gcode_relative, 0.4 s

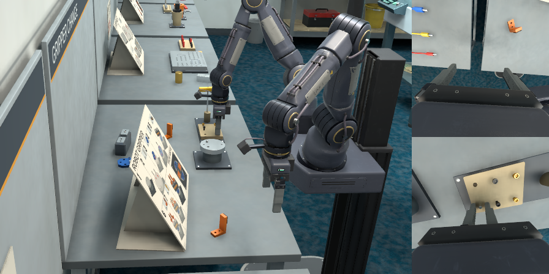R 354 -251 37, 0 0 -100, -14 -99 0, 21. L 321 502 207, 0 0 -100, 0 -100 0, 110. Base. Camera 649 1624 921, -12 -89 -43, -99 11 5

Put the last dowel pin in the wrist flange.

T1 G91 G1 X0.0 Y0.0 Z0.0 A0.0 B0.0 C0.0 S0.0
